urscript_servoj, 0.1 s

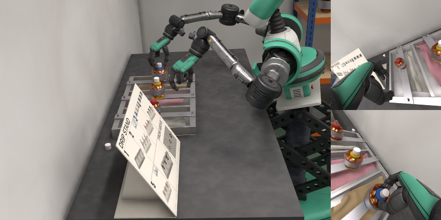R joints 119 21 -94 76 91 -57 19, 646 35 139, 3 2 -100, 78 63 3, 39, tips 15 20 124, 24 74 126, 7 74 125, -10 41 62, -22 40 55. L joints 128 89 -83 130 73 -103 71, 436 372 189, 1 0 -100, -79 -61 0, 39, tips 15 -20 124, 24 -74 126, 6 -74 125, -10 -40 66, -21 -39 59. Torso joints 148. Base. Camera 20 1769 845, 30 -84 -46, -95 -30 -7
servoj([2.0717, 0.3646, -1.6434, 1.3236, 1.5824, -0.9902, 0.3321]) # right
rq_move(151) # right
set_thumb([0.015, 0.020, 0.124]) # right
set_index([0.024, 0.074, 0.126]) # right
set_middle([0.007, 0.074, 0.125]) # right
set_ring([-0.010, 0.041, 0.062]) # right
set_little([-0.022, 0.040, 0.055]) # right
servoj([2.2272, 1.5608, -1.4485, 2.2727, 1.2683, -1.7948, 1.2313]) # left
rq_move(150) # left
set_thumb([0.015, -0.020, 0.124]) # left
set_index([0.024, -0.074, 0.126]) # left
set_middle([0.006, -0.074, 0.125]) # left
set_ring([-0.010, -0.040, 0.066]) # left
set_little([-0.021, -0.039, 0.059]) # left
set_torso([0.148])
set_base([0.000, 0.000, 0.0000])

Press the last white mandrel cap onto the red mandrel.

servoj([2.0731, 0.3631, -1.6413, 1.3204, 1.5842, -0.9930, 0.3302]) # right
rq_move(145) # right
set_thumb([0.015, 0.019, 0.125]) # right
set_index([0.024, 0.075, 0.126]) # right
set_middle([0.006, 0.075, 0.126]) # right
set_ring([-0.010, 0.041, 0.064]) # right
set_little([-0.021, 0.040, 0.057]) # right
set_index([0.023, -0.073, 0.126]) # left
set_little([-0.022, -0.039, 0.060]) # left
set_base([0.000, 0.000, -0.0006])
